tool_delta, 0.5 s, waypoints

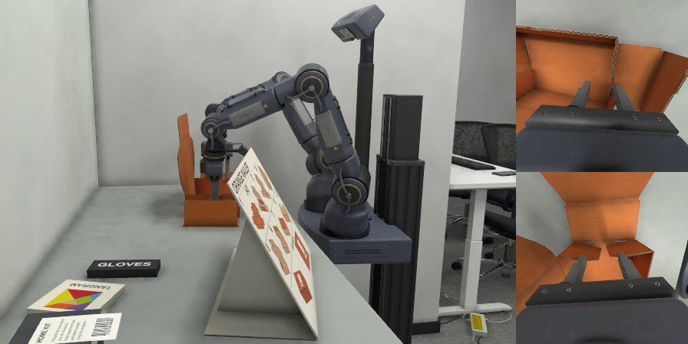R -145 330 1657, -2 100 -1, 100 2 4, 60. L -130 345 1433, -1 98 21, 3 21 -98, 44. Base. Camera 422, 0 19 98, 100 -1 0

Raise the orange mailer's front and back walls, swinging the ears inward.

R501504514499501500502 L491506542475467503500 B500500500
